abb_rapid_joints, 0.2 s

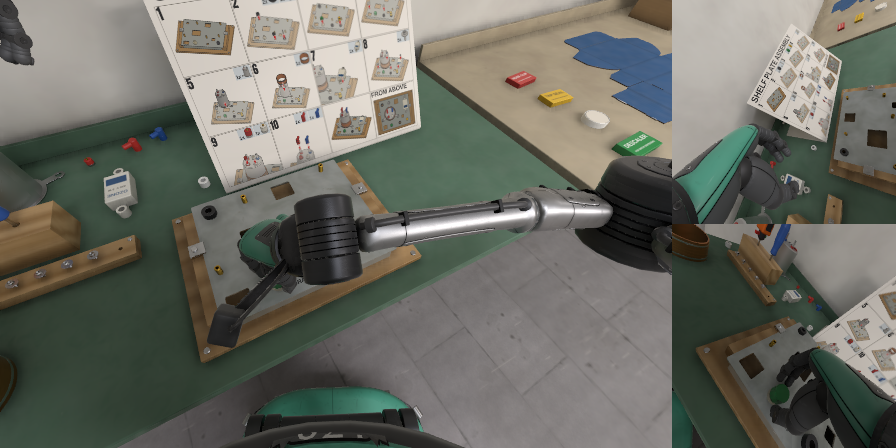R joints 75 27 -88 130 39 -76 57, 324 81 73, -1 -2 -100, 68 73 -2, 33, tips 14 22 124, 24 70 125, 6 71 125, -9 40 59, -22 40 54. L joints 97 85 -55 116 97 -85 13, 436 324 338, -2 2 -100, -94 34 2, 35, tips 15 -22 125, 24 -72 126, 7 -72 126, -10 -41 66, -21 -39 60. Torso joints 232. Base. Head -2 47. Camera 138 -3 472, 58 -2 -82, -4 -100 1
T_ROB_R: MoveAbsJ [75.5,27.1,-88.2,130.1,39.3,-75.8,56.6], vmax, fine, tool0;
T_ROB_R: g_MoveTo 33.1;
T_ROB_R: Set_thumb [13.8,22.5,123.9];
T_ROB_R: Set_index [24.1,70.1,124.9];
T_ROB_R: Set_middle [6.0,71.1,124.8];
T_ROB_R: Set_ring [-9.3,39.9,59.0];
T_ROB_R: Set_little [-21.5,39.8,53.6];
T_ROB_L: MoveAbsJ [96.8,84.6,-55.3,115.7,96.6,-85.5,13.0], vmax, fine, tool0;
T_ROB_L: g_MoveTo 35.1;
T_ROB_L: Set_thumb [15.3,-22.0,124.6];
T_ROB_L: Set_index [24.1,-72.5,125.6];
T_ROB_L: Set_middle [6.6,-71.7,125.6];
T_ROB_L: Set_ring [-9.6,-40.5,65.6];
T_ROB_L: Set_little [-21.4,-39.0,59.7];
Set_torso [231.8];
Set_base [0.0,0.0,0.0];
Set_head [-2.1,46.9];

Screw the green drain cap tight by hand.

T_ROB_R: MoveAbsJ [79.5,31.9,-88.6,125.7,58.5,-58.4,24.1], vmax, fine, tool0;
T_ROB_R: g_MoveTo 34.0;
T_ROB_R: Set_thumb [13.9,21.8,123.9];
T_ROB_R: Set_index [24.0,70.6,124.9];
T_ROB_R: Set_middle [6.0,71.9,124.9];
T_ROB_R: Set_ring [-10.3,40.3,62.6];
T_ROB_R: Set_little [-21.5,39.5,58.5];
T_ROB_L: MoveAbsJ [96.8,84.6,-55.2,115.6,96.6,-85.5,12.9], vmax, fine, tool0;
T_ROB_L: g_MoveTo 34.9;
T_ROB_L: Set_thumb [15.2,-22.1,124.6];
T_ROB_L: Set_index [24.1,-72.3,125.6];
T_ROB_L: Set_middle [6.6,-71.6,125.6];
T_ROB_L: Set_little [-21.5,-38.8,59.8];
Set_base [0.0,-0.3,0.0];
